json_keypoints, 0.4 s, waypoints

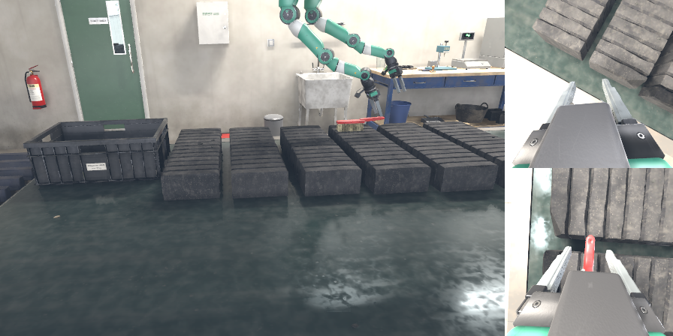R 506 -74 216, 34 21 -92, 53 -85 0, 68. L 586 231 301, 44 -20 -88, -41 -91 0, 52. Base. Camera 828 -2214 702, -44 82 -37, 88 47 -2
{"right": {"points": [464.8, -98.8, 325.5, 482.9, -36.3, 215.5, 529.0, -110.8, 215.6]}, "left": {"points": [532.8, 255.3, 405.9, 570.8, 198.7, 300.9, 600.6, 264.2, 301.0]}, "base": [0.0, 0.0, 0.000]}

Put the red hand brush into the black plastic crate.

{"right": {"points": [432.6, -120.0, 276.4, 457.8, -67.7, 166.7, 490.7, -122.2, 166.7]}, "left": {"points": [532.8, 255.3, 406.0, 571.0, 198.8, 300.9, 600.7, 264.3, 301.1]}, "base": [0.0, -0.2, 0.000]}
